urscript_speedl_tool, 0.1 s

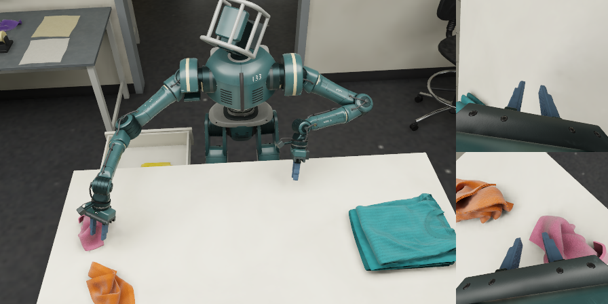R -551 1417 977, -21 90 -38, -89 -1 46, 41. L 223 1409 1238, -12 83 -55, -3 55 84, 29. Base. Camera 2281, -3 71 70, 100 4 0

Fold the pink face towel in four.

speedl(in_tool([0.021, 0.097, -0.031, -0.22, 0.04, 0.46]), a=5) # right
rq_move(164) # right
speedl(in_tool([0.000, 0.000, 0.000, 0.00, 0.00, 0.00]), a=5) # left
rq_move(188) # left
set_base([0.000, 0.000, 0.00])
